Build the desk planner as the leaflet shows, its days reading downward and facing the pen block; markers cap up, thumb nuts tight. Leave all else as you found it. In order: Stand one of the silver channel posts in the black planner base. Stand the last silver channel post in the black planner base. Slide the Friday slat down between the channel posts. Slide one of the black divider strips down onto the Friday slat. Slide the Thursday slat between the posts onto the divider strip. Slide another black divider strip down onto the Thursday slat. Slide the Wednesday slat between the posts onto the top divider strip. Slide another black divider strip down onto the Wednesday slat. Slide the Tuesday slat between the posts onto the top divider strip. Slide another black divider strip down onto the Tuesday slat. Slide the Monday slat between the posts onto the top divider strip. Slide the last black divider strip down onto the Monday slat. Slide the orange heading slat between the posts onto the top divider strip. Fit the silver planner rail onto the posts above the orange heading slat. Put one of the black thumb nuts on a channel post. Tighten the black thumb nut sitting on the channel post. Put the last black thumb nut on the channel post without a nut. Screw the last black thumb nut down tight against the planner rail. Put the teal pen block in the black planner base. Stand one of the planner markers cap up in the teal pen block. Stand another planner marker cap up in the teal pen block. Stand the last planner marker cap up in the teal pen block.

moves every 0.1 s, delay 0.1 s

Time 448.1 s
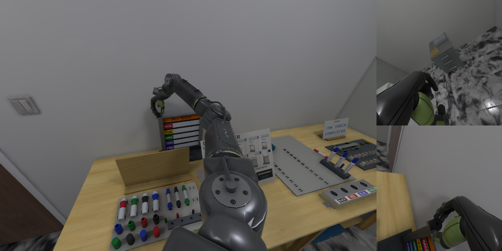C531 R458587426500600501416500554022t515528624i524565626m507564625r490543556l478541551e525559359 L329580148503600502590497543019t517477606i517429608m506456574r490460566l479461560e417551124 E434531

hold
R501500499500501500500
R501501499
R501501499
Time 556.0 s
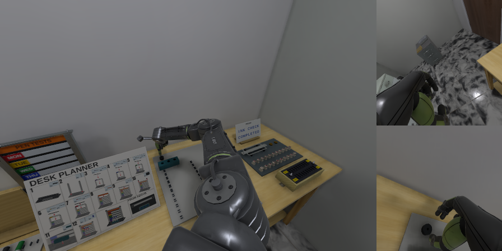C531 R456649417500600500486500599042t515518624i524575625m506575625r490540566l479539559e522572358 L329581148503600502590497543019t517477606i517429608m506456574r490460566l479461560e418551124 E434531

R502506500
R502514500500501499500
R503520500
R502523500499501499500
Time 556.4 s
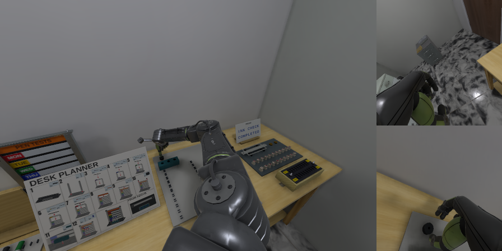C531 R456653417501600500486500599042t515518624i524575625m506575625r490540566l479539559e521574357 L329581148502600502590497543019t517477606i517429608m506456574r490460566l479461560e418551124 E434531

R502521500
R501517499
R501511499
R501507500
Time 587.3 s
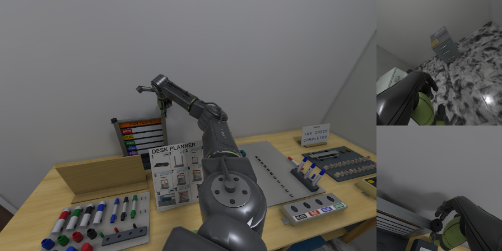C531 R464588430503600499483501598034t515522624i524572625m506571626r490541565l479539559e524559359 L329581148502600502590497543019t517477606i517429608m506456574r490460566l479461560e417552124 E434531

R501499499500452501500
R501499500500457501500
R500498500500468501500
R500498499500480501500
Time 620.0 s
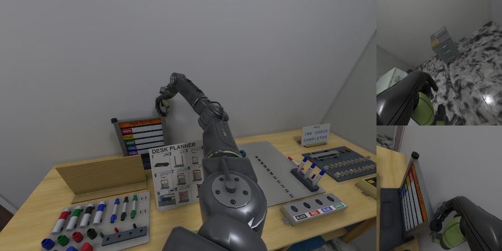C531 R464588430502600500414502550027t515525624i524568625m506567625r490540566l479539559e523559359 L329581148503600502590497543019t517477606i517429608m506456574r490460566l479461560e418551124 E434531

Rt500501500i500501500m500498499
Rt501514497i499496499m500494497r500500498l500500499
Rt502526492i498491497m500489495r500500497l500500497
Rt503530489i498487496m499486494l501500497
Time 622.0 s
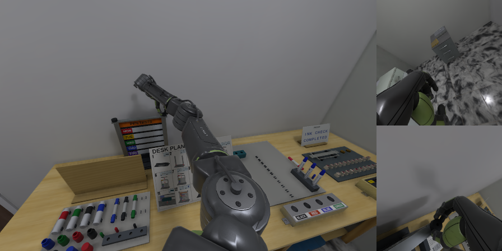C531 R464588430502600500565499576022t514528624i524564625m505565625r490542556l478542551e500556357 L330581148503600502590497543019t517477606i517429608m506456574r490460566l479461560e418551124 E434531

Rm500489496
Rt501510498i499496499m500495498
Rt500499500i500501500m500501500
Rt500498500i500502500m500502500
Rt500496500i500504500m500504500
Rt500496500i500504500m500504500
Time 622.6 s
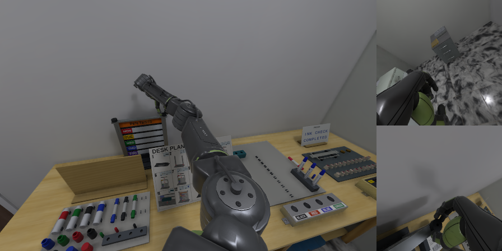C531 R464587430502600500565499576026t514526624i524566625m506567625r490543556l478542551e499556357 L329581148503600502590497543019t517477606i517429608m506456574r490460566l479461560e418551124 E434531

Rt500497500
Rr500499502l500499502
Rt501499500i500501500r500498506l501497503
R501499499500495500500t501500500r500500505l501498505
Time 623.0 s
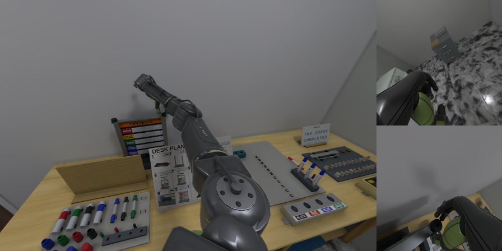C531 R464588430502600500565499576033t514522624i524570625m506571626r490542557l478541552e499556357 L329581148503600502590497543019t517477606i517429608m506456574r490460566l479461560e418551124 E434531

R501499499500488500500i499501500r500499503l500499503
R502499500500476500500m501501500r500500502l500500502e531504506
R502499500499462500500r500500502l501499502
R502499499499454500500r500500502l501500502
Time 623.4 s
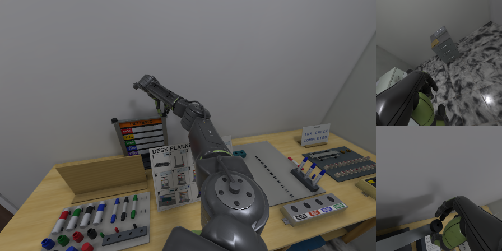C531 R464588430503600500542499591034t515522624i523571625m506571626r490541562l478539556e507558358 L329581148503600502590497543019t517477606i517429608m506456574r490460566l479461560e418551124 E434531

R501499498499451501500r500500502
R501498498499449501500r500500502l500500502
R500498499499449501500
R500498499500450501500r500499501l500500501
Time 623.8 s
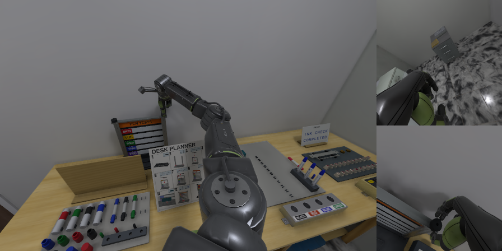C531 R464588430503600499470502595034t515522624i523571625m507572626r490541565l479539559e525559359 L329581148502600502590497543019t517477606i517429608m506456574r490460566l479461560e417551124 E434531

R501498500500453501500r500499501
R501498500500461501500
R500498499500473501500
R500499499500484501500
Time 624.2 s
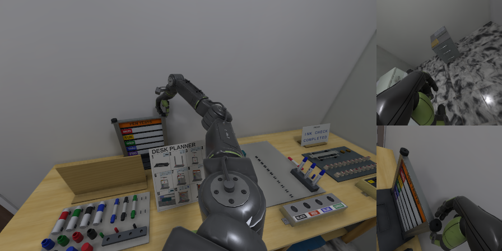C531 R464588430502600500420502559034t515522624i523571625m507572626r490540566l479539559e526559359 L329581148503600502590497543019t517477606i517429608m506456574r490460566l479461560e417551124 E434531

R501499499500493500500
hold
hold
hold
Rt500504501i500497501m500494500
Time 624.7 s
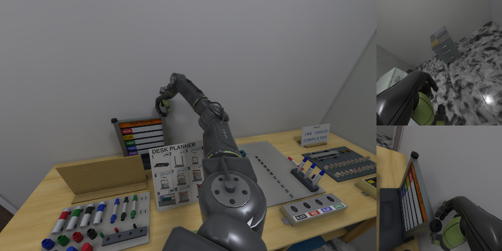C531 R464588430502600500414502551034t515522624i523571625m507572626r490540566l479539559e523559359 L329581148503600502590497543019t517477606i517429608m506456574r490460566l479461560e418551124 E434531

hold
Rt500505500i500496500m500494500
Rt500502499i500499499m500499499
Rt501513496i500494498m500495497r500500499l500501499
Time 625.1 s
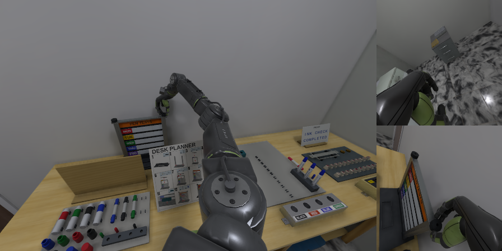C531 R464588430502600500414502551026t515526625i523567625m507567625r490540566l479539559e523559359 L329581148502600502590497543019t517477606i517429608m506456574r490460566l479461560e418551124 E434531

Rt502523493i499490498m499490496r500500497l501500498
Rt503527491i499487497m499487495l501500497
Rt503526491m499487495r500500497l501500497
R501498499500504500500t504527491i498487496m500486495r500500497
R501498499500511500500t504528490i498487496l500500498e509498500
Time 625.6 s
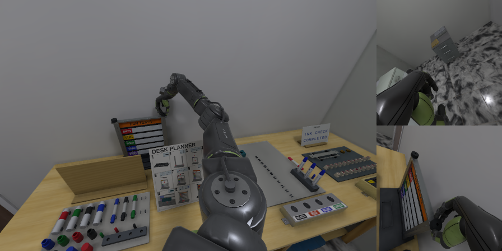C531 R464588430502600500414502552022t514528624i524565625m506565625r491540562l479539556e523559359 L329581148503600502590497543019t517477606i517429608m506456574r490460566l479461560e418551124 E434531

R501498499500523500500r500500497l500500498
R501498498500535500500t504526491m499487495l500501498
R500499498501543500500t503524492i498489496m499488495r499501497l500501498
R500499499501548500500t503522493i498490497m499489496l500501498
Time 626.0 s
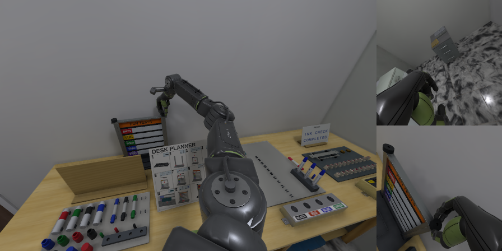C531 R464588430503600500442502581022t515528624i524565625m507565625r491540559l479540553e528559358 L329581148502600502590497543019t517477606i517429608m506456574r490460566l479461560e417551124 E434531

R500499500501551500500t503520493m499490496
R500499500501551500500t503520494r500501499l500501499
R500499500501551500500e459497501
R501499500501549500500t503522493i498489497r500501499l500501499
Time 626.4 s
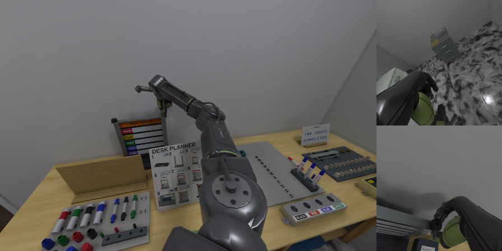C531 R464588430502600500513500599022t515528624i524566625m506565625r490541557l478541552e520559359 L329581148503600502590497543019t517477606i517429608m506456574r490460566l479461560e418551124 E434531

R501499499500542500500m500489496r500501499
R502499498500530500500
R502499498500518500500r500501499
hold
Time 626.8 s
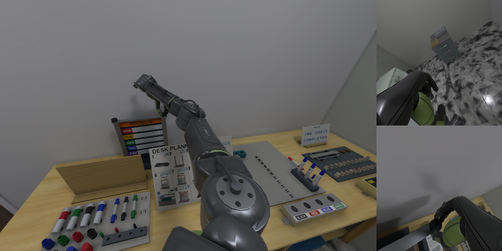C531 R464588430502600500562499578022t515528624i523566625m507565625r490542556l478542551e503557357 L329581148503600502590497543019t517477606i517429608m506456574r490460566l479461560e418551124 E434531

hold
hold
hold
Rt501512497i499494498m499494498
R501499500t500501500i500499500m500499500
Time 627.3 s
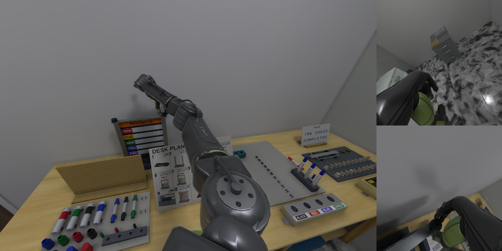C531 R464588430502600500565499576022t515528624i523566625m507565625r490543556l478542551e500556357 L329581148503600502590497543019t517477606i517429608m506456574r490460566l479461560e418551124 E434531

R501499500500501500500t500498500i500502500m500502500
Rt500497500i500504500m501504500
Rt500496500i500506500m500506500r500499502l500499501
Rt500496500i500504500r500499504l500499504
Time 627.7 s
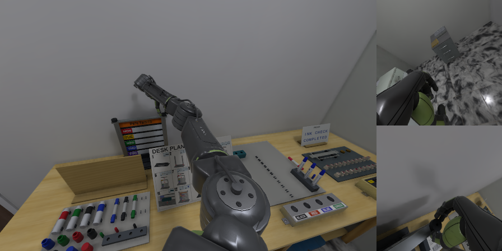C531 R464588430502600500566499576029t515524625i523569625m507568625r490543556l478542551e499556357 L329581148503600502590497543019t517477606i517429608m506456574r490460566l479461560e418551124 E434531

Rt500498500r500498507l500499503
Rr500499506l501499505
R501499499500496500500l500500503
R501499499500489500500m500499500r500500502l500500503
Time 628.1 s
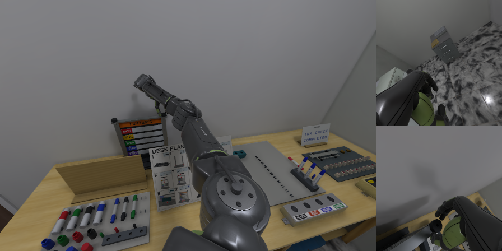C531 R464588430502600500565499576035t515522625i523572625m507572626r490541563l478540556e499556357 L329581148503600502590497543019t517477606i517429608m506456574r490460566l479461560e418551124 E434531

R502499499500478500500r500500502
R502499499499465500500r500500502l500500502
R502498499499456501500
R501498499499451501500l501499502e546501501
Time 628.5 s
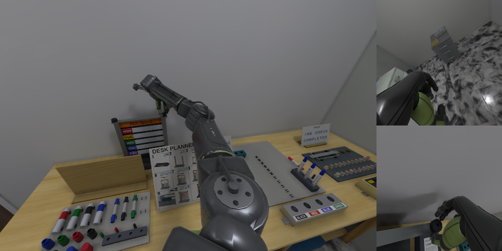C531 R464588430503600500530499596035t515522625i523572625m507571626r490541565l478540558e511559359 L329581148503600502590497543019t517477606i517429608m506456574r490460566l479461560e418551124 E434531

R501498499499449501500
R501499499499449501500
R500498499500450501500
R500498500500452501500
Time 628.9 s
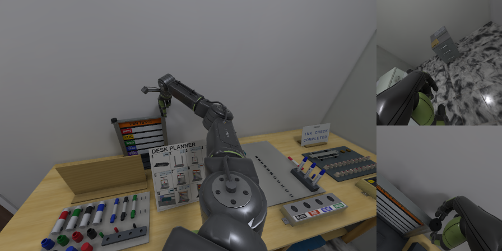C531 R464588430503600499456502590035t515522625i523572625m507571626r490541566l479539560e527559359 L329580148502600502590497543019t517477606i517429608m506456574r490460566l479461560e417551124 E434531

R501498500499459501500
R500499499500470501500
R500499499500481500500
R501499498500491500500
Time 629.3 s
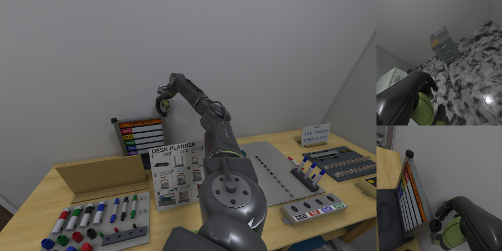C531 R464588430502600500416502554035t515522625i523572625m507571626r490541566l479539560e525558359 L329581148503600502590497543019t517477606i517429608m506456574r490460566l479461560e417551124 E434531

R501498498
hold
hold
Rt500506500i500496500m500494500
hold
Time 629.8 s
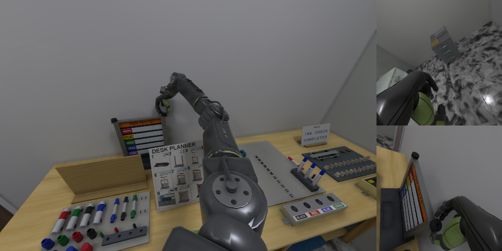C531 R464588430502600500414502550035t515522625i523572625m507571626r490541566l479539560e523558359 L329580148502600502590497543019t517477606i517429608m506456574r490460566l479461560e417551124 E434531

Rt500506500i500496500m500494500
Rt501500500i500496500m500499500
Rt501503499i500499500m499497499
Rt501516496i500494499m499492497r500500499l500500498
Rt502524492i499491497m499489495r500500497
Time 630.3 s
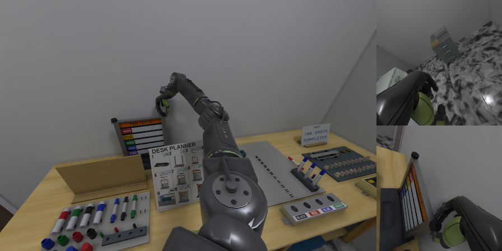C531 R464588430502600500414502550026t515526625i523567625m507566626r490541566l479539560e523558359 L329581148503600502590497543019t517477606i517429608m506456574r490460566l479461560e418551124 E434531

Rt502519494i499493497m500491496l501500497
R501498499500503500500t502520494i499492498m500489496r500500497
R500498499500510500500t502520494i499491498r500500497l501501497
R500498499501520500500
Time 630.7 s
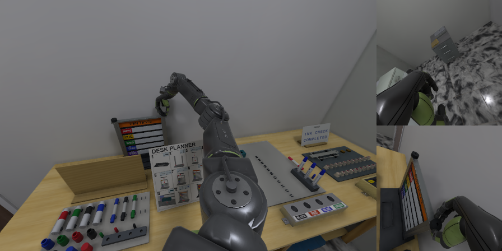C531 R464588430502600500414502552022t515529624i524566625m506565625r490540563l479539557e523558359 L329580148503600502590497543019t517477606i517429608m506456574r490460566l479461560e417551124 E434531

R501498499501533500500t502520494i498492498r500500497l500500498
R501499499501543500500t502517495i498493498m500491496l500500498
R501499499500547500500t502519494m500490496r500501497l500500498e495498501
R500499499500550500500
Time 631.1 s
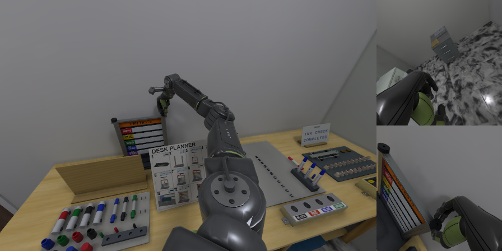C531 R464588430503600500446501584022t515529624i524566625m506565626r491540559l479540554e528559358 L329580148502600502590497543019t517477606i517429608m506456574r490460566l479461560e417551124 E434531

R500499500501551500500t502522493i499491497m499488495l500501498
R500499500501550500500r499501498
R501499500501550500500
R501499499501545500500r499501499l500501499e450491496 Le499501501
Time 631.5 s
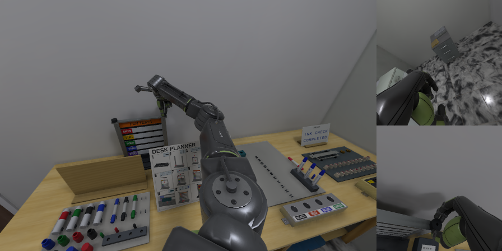C531 R464588430502600500518500598022t514529624i524566625m506565625r490542557l479541552e517559359 L329581148503600502590497543019t517477606i517429608m506456574r490460566l479461560e418551124 E434531

R501499498500533500500
R502499499500520500500
R502499499500509499500t502516495i499494498m500491496r500501500
hold
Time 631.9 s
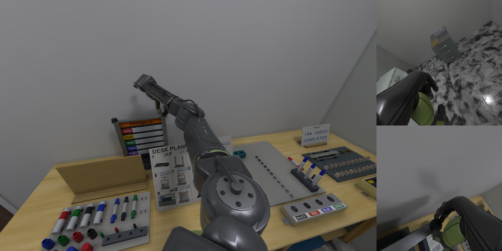C531 R464588430502600500563499577021t514529624i524565625m506565625r490542556l478542551e501556357 L330581148503600502590497543019t517477606i517429608m506456574r490460566l479461560e418551124 E434531

hold
R502499499t502515496m500492497
Rt501507499i499497500m500496499
Rt500499500i500501500m500501500
Rt500498500i500503500m500503500
Rt500496500i500505500m500505500
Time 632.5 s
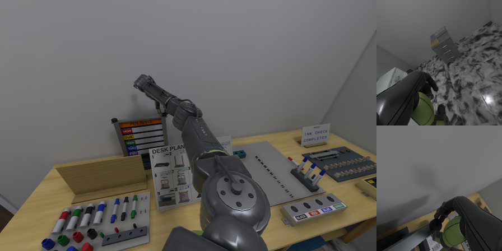C531 R464588430503600500565498576024t514527624i524566625m506566626r490543556l478542551e500556357 L329581148503600502590497543019t517477606i517429608m506456574r490460566l479461560e418551124 E434531

hold
Ri500501500
Rt500498500m500502500r500499502l500499501
Rr500500504l501498505
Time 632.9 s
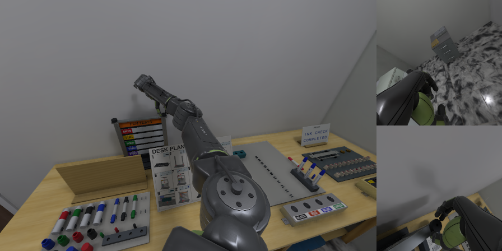C531 R464588430503600500565498576032t514524624i524571625m507570626r490543556l478542551e499556357 L329581148503600502590497543019t517477606i517429608m506456574r490460566l479461560e418551124 E434531

R501499499500495501500t501499500i500501500r500499504l500499504
R501499499500487501500r500497504l500499503
R502499500500475500500r500498504l501498503
R502498499499462500500r500498504l501498503
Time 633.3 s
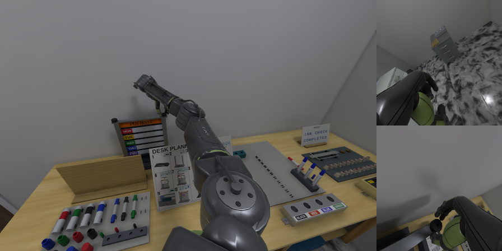C531 R464588430502600500558499581034t515522624i524571625m507572626r490541561l478540555e504557358 L329581148503600502590497543019t517477606i517429608m506456574r490460566l479461560e418551124 E434531

R501498499499455500500r500500502
R501498499499452501500r500500502l500500502
R500499499499450501500
R500498499499450501500
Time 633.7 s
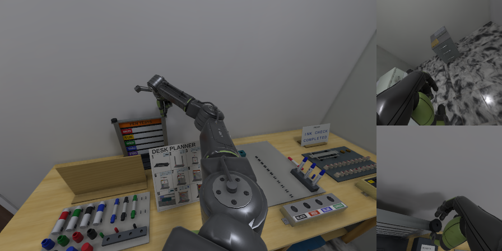C531 R464588430503600500498500600034t515522624i524571625m507572626r490540564l479538558e521559359 L329581148502600502590497543019t517477606i517429608m506456574r490460566l479461560e418551124 E434531

R500498499499452501500r500500501l500501501
R501498499500454501500
R501499499500462501500
R501499499500474501500l501500500
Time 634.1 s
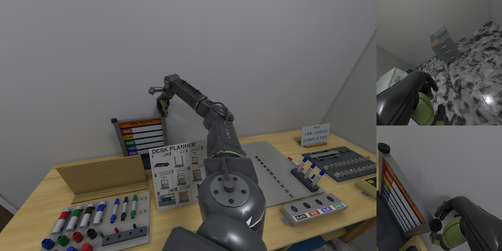C531 R464588430503600500432502574034t515522624i524571625m507572626r490540566l478539560e527559358 L329581148503600502590497543019t517477606i517429608m506456574r490460566l479461560e417551124 E434531

R501498499500486500500e493496501
R501498499
hold
hold
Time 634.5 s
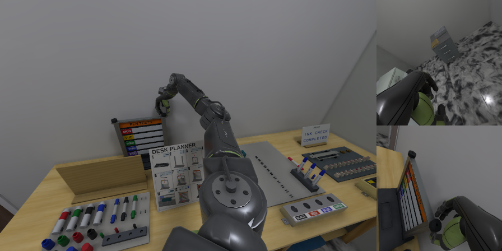C531 R464588430503600500416502554034t515522624i524571625m507572626r490540566l479539560e525558359 L329581148502600502590497543019t517477606i517429608m506456574r490460566l479461560e418551124 E434531

R501499499t500502500i500499500m500497500
Rt500505500i500496500m500494500
hold
Rt500504500i500496500m500495500
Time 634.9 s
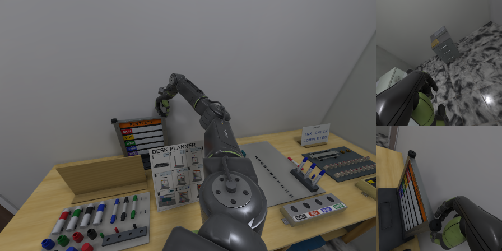C531 R464588430503600500416502554028t515525624i524569625m507568626r490540566l479539560e524558359 L329581148503600502590497543019t517477606i517429608m506456574r490460566l479461560e418551124 E434531

Rt500499500i500496500m500499499
Rt500502499i499500500m500498499
Rt501515496i499496499m499493497r500501498l500500498
Rt502524492i499492497m499489496r500500497
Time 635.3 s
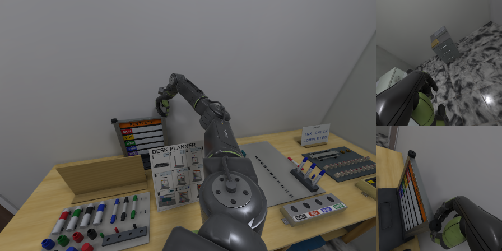C531 R464588430503600500416502555025t515526624i523566625m507566625r490540566l479539560e524559359 L329581148503600502590497543019t517477606i517429608m506456574r490460566l479461560e418551124 E434531

Rt502522493i499491497r500500497l501500497
R501499499500505501500t502520494m500489496r500500497
R501500499501513501500r500500497l501501497
R501500499501525500500r500500497
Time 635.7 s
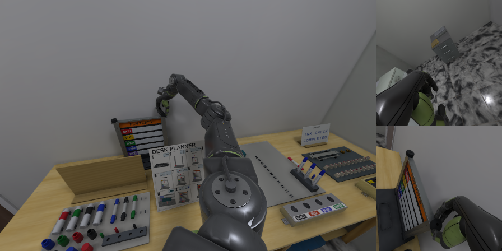C531 R464589430502600500419502559022t515529624i524566625m506565625r490540562l479539556e525559359 L329581148503600502590497543019t517477606i517429608m506456574r490460566l479461560e418551124 E434531

R501500498500537500500t502520494i499491498r500500497l500500498
R500501499500544500500t503524492i498489497m500487495r500501497l500500498
R500501500500548500500t503527490i498487496m499486494l500500498
R500501500501550500500t503528489m499485494r500501498l500501498
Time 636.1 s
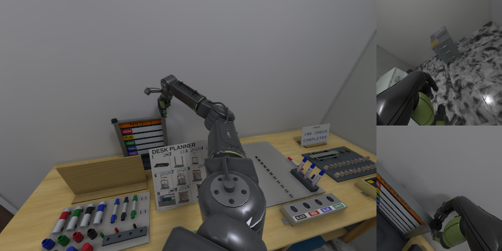C531 R464589430502600500463501593021t515529624i524565625m507565625r490540559l479540553e528559359 L329581148502600502590497543019t517477606i517429608m506456574r490460566l479461560e417551124 E434531

R500501500501550500500
R501501500500549500500i498487496r499501499l500501499e458497501
R501501500500547500500l500501499
R501500500500539500500
